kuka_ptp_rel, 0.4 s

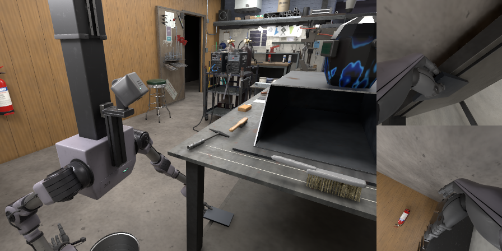R joints -60 5 92 -156 107 -165, -294 -107 145, -84 34 41, -42 6 -91, 96, tips 15 -12 123, 26 105 124, 5 106 125, -16 106 122, -40 102 103. L joints -3 38 36 144 -45 57, 373 537 7, 96 -22 14, -14 2 99, 7, tips 15 -38 124, 22 -60 125, 5 -60 125, -12 -60 122, -30 -57 110. Torso joints 13. Base. Camera 731 -629 1097, -39 85 -35, 91 41 0

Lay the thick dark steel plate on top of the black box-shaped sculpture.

L: PTP_REL {A1 0.00, A2 -0.01, A3 0.05, A4 -0.01, A5 0.03, A6 0.02}
L: GRIP(10.8)
L: SET_thumb({thumb_x -3.1, thumb_y 23.3, thumb_z 8.6})
L: SET_index({index_x 1.1, index_y -13.3, index_z 3.7})
L: SET_middle({middle_x 0.0, middle_y -9.3, middle_z 2.6})
L: SET_ring({ring_x -0.1, ring_y -5.3, ring_z 1.1})
L: SET_little({little_x -0.3, little_y -4.2, little_z 0.2})
